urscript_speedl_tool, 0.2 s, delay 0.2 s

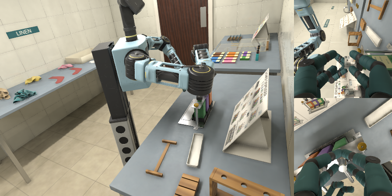R 223 483 920, 0 100 -1, -84 -1 -54, 0, tips 19 -8 127, 19 3 125, -19 15 130, -19 -16 130. L 162 480 1004, -4 0 -100, 1 100 0, 24, tips 19 20 131, 19 -20 130, -19 -20 131, -19 20 131. Base. Camera 686, -8 46 89, 99 17 0

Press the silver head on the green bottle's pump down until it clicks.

speedl(in_tool([0.000, 0.000, 0.003, 0.00, 0.00, 0.00]), a=5) # right
rq_move(210) # right
set_thumb([0.000, -0.109, 0.039]) # right
set_index([0.000, 0.144, 0.060]) # right
set_middle([0.000, 0.134, 0.068]) # right
set_ring([0.000, -0.131, 0.065]) # right
speedl(in_tool([0.000, 0.000, 0.000, 0.00, 0.00, 0.00]), a=5) # left
rq_move(201) # left
set_thumb([0.000, 0.000, 0.000]) # left
set_index([0.000, 0.000, 0.000]) # left
set_middle([0.000, 0.000, 0.000]) # left
set_ring([0.000, 0.000, 0.000]) # left
set_base([0.000, 0.000, 0.00])
